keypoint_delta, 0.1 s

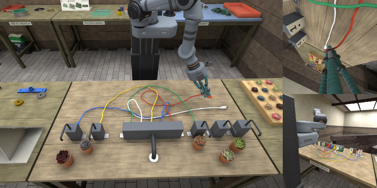R 389 620 592, 53 81 -25, -74 58 34, 13. Base. Camera 719, 0 72 69, 100 0 0

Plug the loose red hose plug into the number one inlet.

R510497494479507480500493476
